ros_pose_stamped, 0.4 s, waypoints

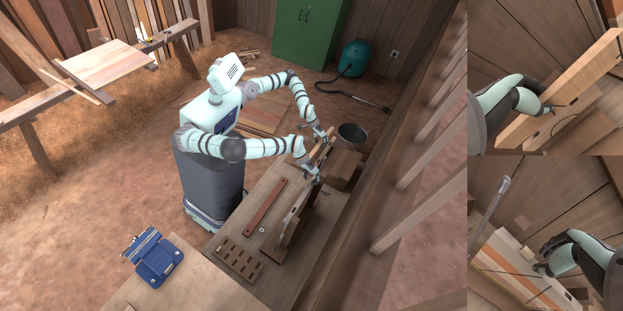R 598 -13 330, 6 -5 -100, 100 0 6, 21, tips 13 23 105, 18 56 105, 4 57 106. L 518 321 223, 12 0 -99, -99 0 -12, 17, tips 12 -33 104, 18 -62 105, 3 -63 105. Base. Camera 710 -736 1286, -38 51 -77, 80 60 0
right_pose: {position: {x: 0.5983, y: -0.0132, z: 0.3303}, orientation: {x: 0.708, y: 0.705, z: 0.004, w: 0.041}}
right_gripper: {position: 0.0211}
right_thumb: {thumb_x: 0.0125, thumb_y: 0.0226, thumb_z: 0.1046}
right_index: {index_x: 0.0177, index_y: 0.0560, index_z: 0.1052}
right_middle: {middle_x: 0.0040, middle_y: 0.0568, middle_z: 0.1056}
left_pose: {position: {x: 0.5182, y: 0.3209, z: 0.2229}, orientation: {x: -0.705, y: 0.707, z: -0.042, w: 0.042}}
left_gripper: {position: 0.0174}
left_thumb: {thumb_x: 0.0122, thumb_y: -0.0325, thumb_z: 0.1044}
left_index: {index_x: 0.0179, index_y: -0.0622, index_z: 0.1050}
left_middle: {middle_x: 0.0032, middle_y: -0.0628, middle_z: 0.1050}
base: {forward: 0.0000, left: 0.0000, turn_left: 0.000}

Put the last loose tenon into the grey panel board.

right_pose: {position: {x: 0.5598, y: -0.0959, z: 0.3238}, orientation: {x: 0.708, y: 0.705, z: 0.001, w: 0.036}}
right_gripper: {position: 0.0217}
right_thumb: {thumb_x: 0.0121, thumb_y: 0.0221, thumb_z: 0.1046}
right_index: {index_x: 0.0176, index_y: 0.0562, index_z: 0.1052}
right_middle: {middle_x: 0.0040, middle_y: 0.0571, middle_z: 0.1063}
left_pose: {position: {x: 0.5237, y: 0.3049, z: 0.2473}, orientation: {x: -0.705, y: 0.707, z: -0.043, w: 0.041}}
left_gripper: {position: 0.0023}
left_thumb: {thumb_x: 0.0124, thumb_y: -0.0465, thumb_z: 0.0990}
left_index: {index_x: 0.0178, index_y: -0.0551, index_z: 0.1037}
left_middle: {middle_x: 0.0034, middle_y: -0.0558, middle_z: 0.1029}
